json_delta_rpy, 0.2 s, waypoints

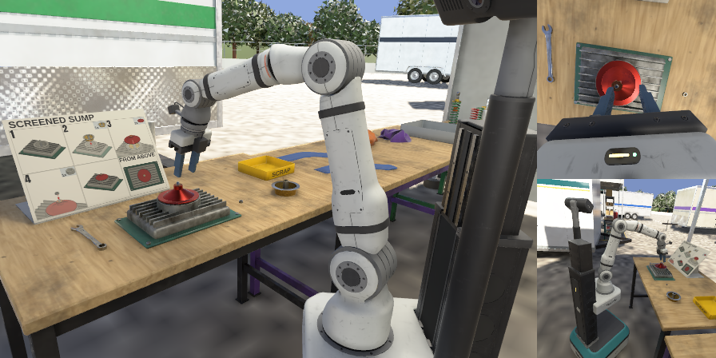R 514 -279 148, 25 -15 -96, -48 -87 1, 44. Base. Camera 213 685 461, 7 -94 -32, -100 -8 3

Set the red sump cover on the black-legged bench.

{"arm": {"position": {"x": 15.0, "y": 13.2, "z": -8.0}, "rotation": {"roll": -0.1, "pitch": -0.4, "yaw": -0.2}}}
